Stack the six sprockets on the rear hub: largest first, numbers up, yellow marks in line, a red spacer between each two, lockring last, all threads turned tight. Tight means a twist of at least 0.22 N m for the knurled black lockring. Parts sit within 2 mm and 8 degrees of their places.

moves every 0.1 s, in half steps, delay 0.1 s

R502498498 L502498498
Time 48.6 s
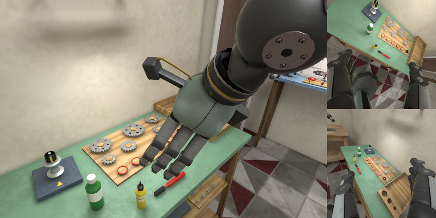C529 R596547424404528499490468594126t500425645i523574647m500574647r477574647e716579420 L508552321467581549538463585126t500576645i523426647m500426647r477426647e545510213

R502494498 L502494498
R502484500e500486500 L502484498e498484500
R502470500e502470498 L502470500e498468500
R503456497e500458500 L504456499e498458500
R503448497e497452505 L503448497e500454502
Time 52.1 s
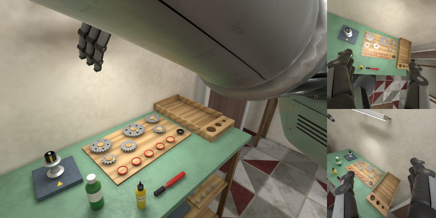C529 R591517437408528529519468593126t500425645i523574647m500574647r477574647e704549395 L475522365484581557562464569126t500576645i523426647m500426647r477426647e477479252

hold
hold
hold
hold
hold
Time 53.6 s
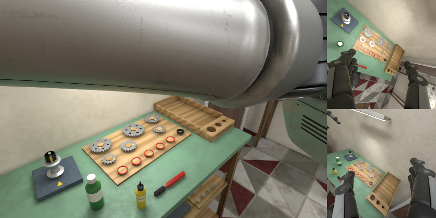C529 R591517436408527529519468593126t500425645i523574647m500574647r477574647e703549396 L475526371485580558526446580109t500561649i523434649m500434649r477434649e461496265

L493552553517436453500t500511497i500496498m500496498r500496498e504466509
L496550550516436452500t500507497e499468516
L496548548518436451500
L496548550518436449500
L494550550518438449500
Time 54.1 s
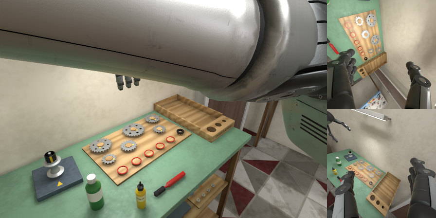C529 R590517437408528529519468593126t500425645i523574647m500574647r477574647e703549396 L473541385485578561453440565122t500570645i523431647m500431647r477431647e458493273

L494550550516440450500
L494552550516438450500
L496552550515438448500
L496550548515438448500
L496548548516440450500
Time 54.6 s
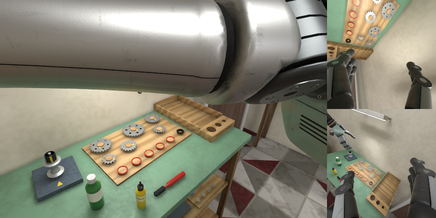C529 R590517437408528528519469593126t500425645i523574647m500574647r477574647e703549396 L471554399487577563408467522123t500571645i523431647m500431647r477431647e451505286

L496552548516440450500
L496552548515440448500
L495552546515440446500
L495552546515440446500
L495552546515440446500
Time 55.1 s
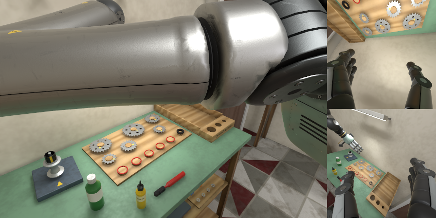C529 R590517437408528529519468593126t500425645i523574647m500574647r477574647e703549395 L469570414488574566411521460123t500571645i523431647m500431647r477431647e449519297

L495552546515442446500
L495552546515442446500
L495556546515442444500
L495554546515442444500
L495554544515444446500
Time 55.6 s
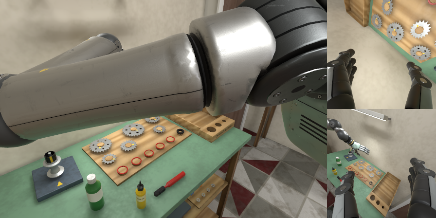C529 R590517437408528529519468593126t500425645i523574647m500574647r477574647e703549395 L468585427489572569466562429123t500571645i523431647m500431647r477431647e451534306

L497556544515444444500
L497556542515444444500
L497556542515444444500e526558527
L496558540514444442500
L496558540514446442500
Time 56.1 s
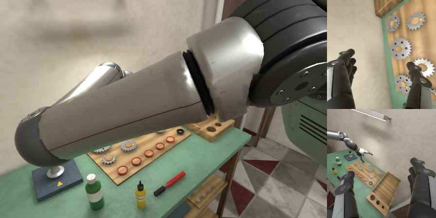C529 R590517437408528529519468593126t500425645i523574647m500574647r477574647e703549395 L466600440490569571541568439123t500571645i523431647m500431647r477431647e457550312

L498560537512446442500
L497562535512446442500
L498560531514446442500
L499560525514446440500
L499552516510456453500
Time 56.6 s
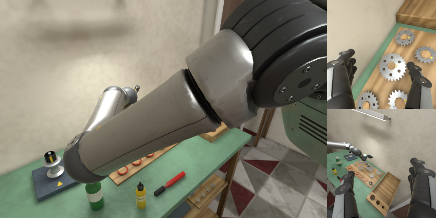C529 R590517437408528528519468593126t500425645i523574647m500574647r477574647e703549396 L465616449491567574589538476123t500571645i523431647m500431647r477431647e469567319

L500542508506474472500
L500526502503488487500
L500512500
L502502498502498500500
hold
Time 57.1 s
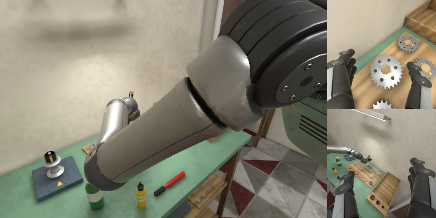C529 R590517437408528528519468593126t500425645i523574647m500574647r477574647e703549396 L465626452491566575599514500123t500571645i523431647m500431647r477431647e476575321

L502498498500500500500
hold
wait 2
L500496498
hold
L501496496
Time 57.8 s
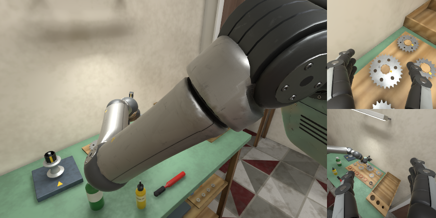C529 R590517437408528528519468593126t500425645i523574647m500574647r477574647e703549396 L465626452491565575599514500123t500571645i523431647m500431647r477431647e476575321

hold
hold
hold
L504520501e504500509
L509544506
L512554508500498500500
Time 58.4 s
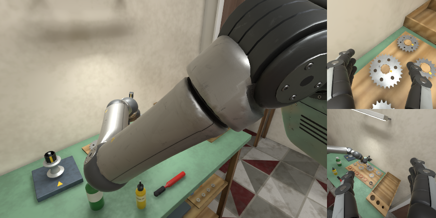C529 R590517437408528528519468593126t500425645i523574647m500574647r477574647e703549395 L465628452491566575599514500123t500571645i523431647m500431647r477431647e476575321

L511550506
L506538501
L502524498
L502516498
L502514498
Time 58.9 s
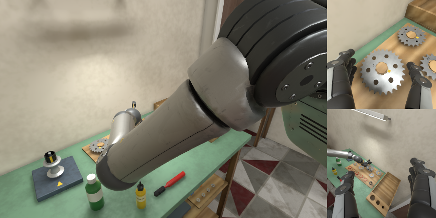C529 R590517437408528528519469593126t500425645i523574647m500574647r477574647e703549395 L467640453490566575599514501123t500571645i523431647m500431647r477431647e481578323

L500508498
L500502498
hold
L502498498
hold
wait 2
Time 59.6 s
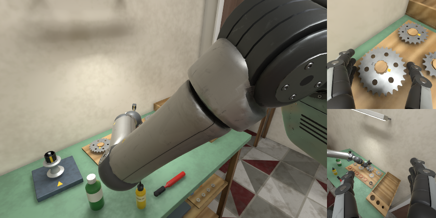C529 R590517437408528528519468593126t500425645i523574647m500574647r477574647e703549395 L467642453490566575599514501123t500571645i523431647m500431647r477431647e482579324

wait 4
Lt500496500i500502500m500502500r500502500
Lt500492500i500506500m500506500r500506500
Lt500489500i500509500m500509500r500509500
Lt500490500i500510500m500510500r500510500
Lt500502500i500510499m500510499r500498499
Lt500502501i500498500m500498500r500501501
L502498498t500498502i500497500m500497500r500503501
Lt500490502i500500501m500500501r500509502
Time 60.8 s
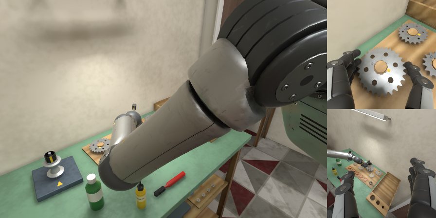C529 R590517437408528528519469593126t500425645i523574647m500574647r477574647e703549395 L467642453490566575599514501105t500566645i523444647m500444647r477434646e482579324

Lt500489501i500504500m500504500r500508501
Lr500508501
Lt500493501r500509501
Lt500494501r500510501
hold
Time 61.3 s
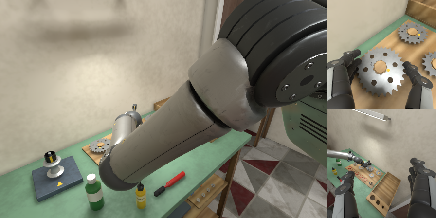C529 R590517437408528528519469593126t500425645i523574647m500574647r477574647e703549395 L468642453490566575599514501101t500563646i523444647m500444647r477435646e482579324

L500498498t500492501i500501500m500501500r500511502
hold
L500494498
L500490498
L500482498
L500476498
L500474498
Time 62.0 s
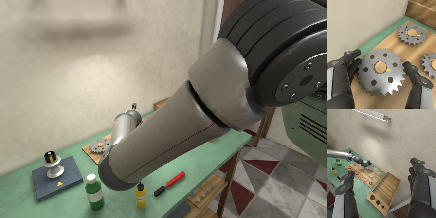C529 R590517437408528528519469593126t500425645i523574647m500574647r477574647e703549395 L468641454490566575599514501100t500563645i523445647m500445647r477435646e481579324

L502478498
L502484498
L502490500
hold
hold
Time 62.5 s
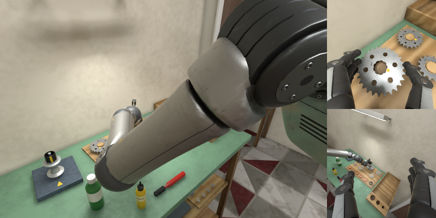C529 R590517437408528528519468593126t500425645i523574647m500574647r477574647e703549395 L467636453490566575599514501100t500562645i523445647m500445647r477435646e480578323

hold
L497470495500506498500e482484502
L491442488498514498500e467470497
L476424472496516501500e456462485
L466422454496516499500e451456474
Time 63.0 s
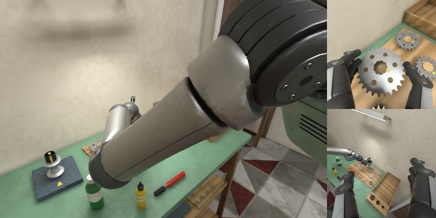C529 R590517437408528528519469593126t500425645i523574647m500574647r477574647e703549395 L467630453494566575599513496100t500562645i523445647m500445647r477435646e476575322

L452426439496516499500
L445438432496516499500
L439450427496516501500
L437458424496516501500
L436464420496516501500
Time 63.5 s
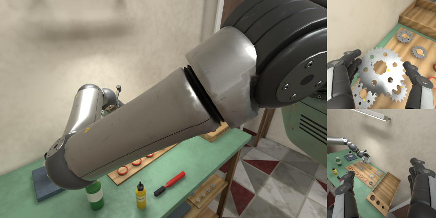C529 R590517437408528528519468593126t500425645i523574647m500574647r477574647e703549395 L456614440504569573598513483100t500562645i523445647m500445647r477435646e464562311

L436470420494516499500
L436476420494516499500
L436480420496516501500
L436486420496516501500
L435488418496516501500
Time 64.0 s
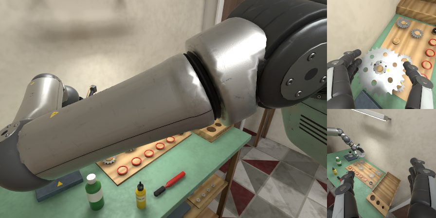C529 R590517437408528528519468593126t500425645i523574647m500574647r477574647e703549395 L436607416515572568593513466100t500562645i523445647m500445647r477435646e456547299

L435492418496516501500t500493501r500513502
L435496418497516503500
L435502418497516503500
L441504423496516501500
L451506435496512501500
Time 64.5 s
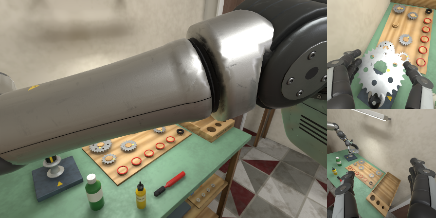C529 R590517437408528528519468593126t500425645i523574647m500574647r477574647e703549395 L420606397523574563588513454100t500563645i523445647m500445647r477435646e452536297

L468508454497510503500
L475512458497508503500
L478512466496508501500e496486560
L484514473496506501500e497486562
L488514480498506500500e503488561
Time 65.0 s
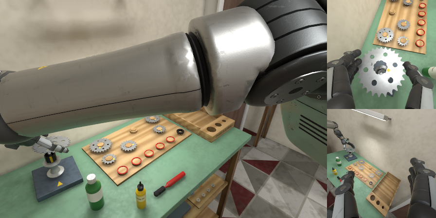C529 R590517437408528529519468593126t500425645i523574647m500574647r477574647e703549395 L408609382528576559582512445100t500563645i523445647m500445647r477435646e451533308

L492514483498506502500e503494554
L494504489e502496526
L501502494e501498506
hold
hold
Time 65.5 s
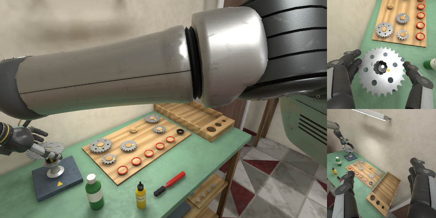C529 R590517437408528528519469593126t500425645i523574647m500574647r477574647e703549395 L404613378530577557580512441100t500563645i523445647m500445647r477435646e451531317

hold
hold
hold
L508504498e501504494
L510510498e499506486
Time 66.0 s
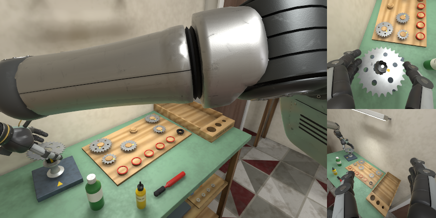C529 R590517437408528528519468593126t500425645i523574647m500574647r477574647e703549395 L404613378530577557580512441100t500563645i523445647m500445647r477435646e451531317

L510510498e501508484
L510508500e501506487
L508506500
L506504499
hold
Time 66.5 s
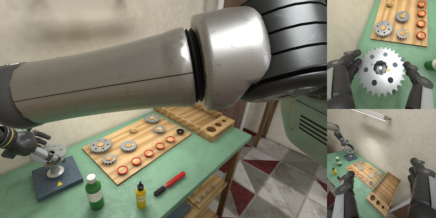C529 R590517437408528528519468593126t500425645i523574647m500574647r477574647e703549395 L406616379530577557580512441100t500563645i523445647m500445647r477435646e451532314

hold
L503496495
L503496493502500500500
L501498494509500496500
L501500496517500492500
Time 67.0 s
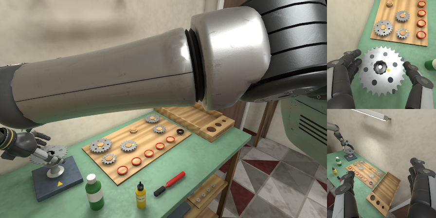C529 R590517437408528528519468593126t500425645i523574647m500574647r477574647e703549395 L405617378531576558580513441100t500563645i523445647m500445647r477435646e451533314

L501500496517500492500
L503500495515500493500
L503500495511500494500
L503498497507500496500
hold
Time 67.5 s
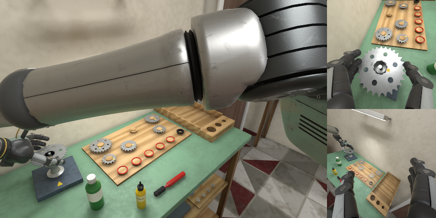C529 R590517437408528528519468593126t500425645i523574647m500574647r477574647e703549395 L405618378536565567581514442100t500563645i523445647m500445647r477436646e452536317

hold
hold
hold
L506496499
hold
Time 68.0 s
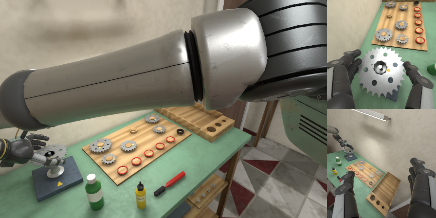C529 R590517437408528528519468593126t500425645i523574647m500574647r477574647e703549395 L405618378536565567581515443100t500563645i523445647m500445647r477436646e452536317

hold
L506502499
L506506499
L506510499
L506512499
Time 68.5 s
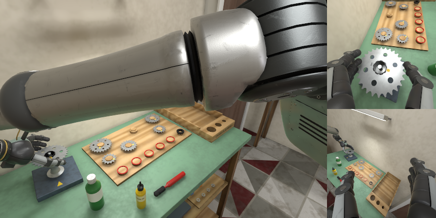C529 R590517437408528528519468593126t500425645i523574647m500574647r477574647e703549395 L405619378536565567581515443100t500563645i523445647m500445647r477435646e453537318

L506512499498500500500
L504512499
L504510499
L506508499
L506504499
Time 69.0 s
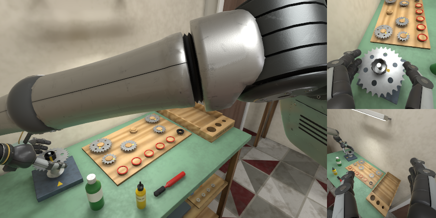C529 R590517437408528528519468593126t500425645i523574647m500574647r477574647e703549395 L406623378536565567581514443100t500563645i523445647m500445647r477435646e453539319

hold
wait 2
Lt500497500r500506501
Lt500501500r500501500
Li500499500m500499500r500499500
L504498499t500501500
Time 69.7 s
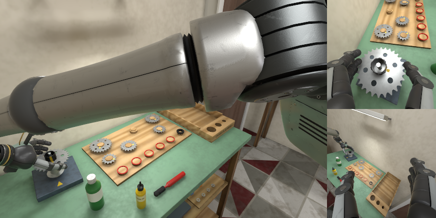C529 R590517437408528528519468593126t500425645i523574647m500574647r477574647e703549395 L406624378536565567581514443100t500563645i523445647m500445647r477434645e454540320

Lt500501500i500498500m500498500r500500501
Lt500501500i500498500m500498500r500499500
Lt500505500i500494500m500494500r500496500
Lt500506500i500489500m500489500r500495501
Lr500497501
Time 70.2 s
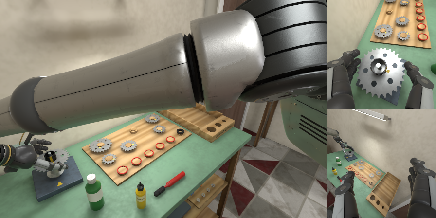C529 R590517437408528528519468593126t500425645i523574647m500574647r477574647e703549395 L406624378536565567581514443108t500567645i523441647m500441647r477430645e454540320

Li500493499m500493499r500500501
Lr500503501
Lr500503500
Lr500503500
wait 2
L503476497t500496500i500504500m500504500r500503500
L504452499t500492500i500507500m500507500r500507500
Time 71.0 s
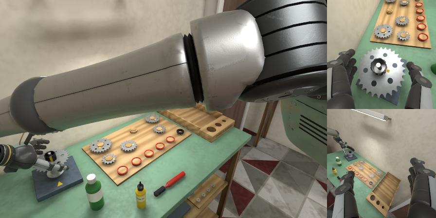C529 R590517437408528528519468593126t500425645i523574647m500574647r477574647e703549395 L406624378536565567581514443121t500571645i523432647m500432647r477432646e454540320

L504432499t500490500i500510500m500510500r500510500e488464484
L505430497t500490500i500510500m500510500r500511500
L510450498501506506500t500492500i500511500m500511500r500511500
L515474501501510512500t500494500i500511500m500511500r500511500e498492502
L516488501501512514500t500494500i500512500m500512500r500511500e504504511
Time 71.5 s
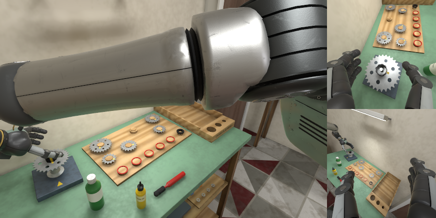C529 R590517437408528528519468593126t500425645i523574647m500574647r477574647e703549396 L406610378535566567580516442097t500559645i523445647m500445647r477445647e451532315

L519492502503514514500t500494499i500512500m500512500r500511500e503508503
L518490500501514514500t500492499i500512500m500512500r500512500e498510490
L520490498501514512500t500491500i500510500m500510500r500511500e502514469
L518488498503514512500t500491500i500505500m500505500r500505500e504514450
L516486499503512514500t500490500i500504500m500504500r500504500e501516449
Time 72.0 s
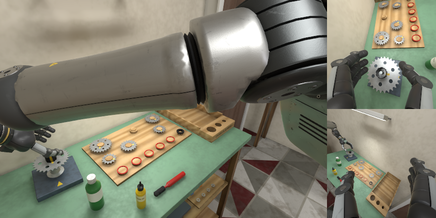C529 R590517437408528528519469593126t500425645i523574647m500574647r477574647e703549395 L409608379534570563569527433071t500550645i523462647m500462647r477461646e451534313

L518484500502516518500t500490500i500502500
L527488502503522524500t500499500i500502500
L533490503503526526500t500491499i500507499m500507499r500507499
L537490502504528528500t500498500i500501500m500501500r500501500
L542490503505534532500
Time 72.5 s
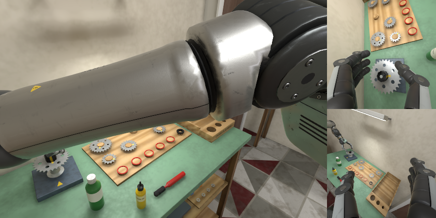C529 R590517437408528528519468593126t500425645i523574647m500574647r477574647e703549395 L414606379532575559550540423057t500541645i523466647m500466646r477466646e452537298

L554494503502546540500t500498500i500497500m500497500
L564496505502558547500t500498500i500498500m500498500e502480463
L571500507502564549500e498464470
L575504508502568547500
L573508507499570543500
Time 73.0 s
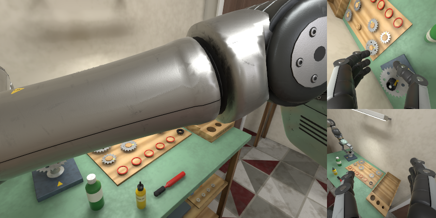C529 R590517437408528528519468593126t500425645i523574647m500574647r477574647e703549396 L429605380525584547492551414053t500537645i523466646m500466646r477466646e453533287

L567510506498568539500
L559512506499560533500e491472514
L550512504498552527500e493478516
L547514502495552526500
L549520502495558526500
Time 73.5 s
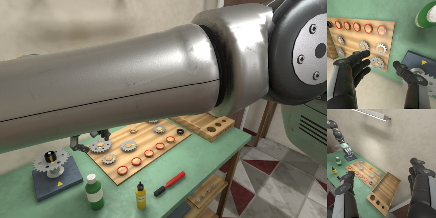C529 R590517437408528528519469593126t500425645i523574647m500574647r477574647e703549396 L445609382519593533431536437053t500536645i523466646m500466646r477466646e451526289

L552526503495562526500
L554534505491568526500e507560541
L555540507489574527500e503544554
L548546506489578525500e503530563
L542552505486580521500e504524567
